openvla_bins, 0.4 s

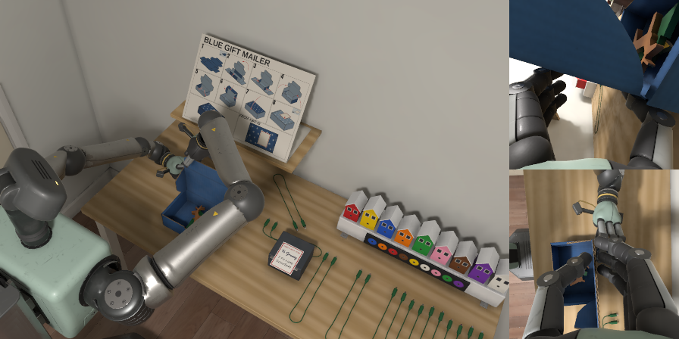R -213 -35 1624, -40 35 85, 52 -68 52, 8, tips 0 -13 145, 23 10 147, 0 13 146, -23 11 147. L -201 49 1754, 75 51 -41, -19 77 61, 79, tips 0 49 145, 23 -47 147, 0 -48 147, -23 -48 146. Base. Camera 2243, 3 -66 -75

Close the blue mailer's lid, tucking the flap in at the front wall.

119 140 120 181 152 109 0 128 130 128 128 127 127 128 124 128 128 125 128 128 128 128 128 128 128 160 128 128 128 128 128 128 128 128 128 128 128 128 128 128 128
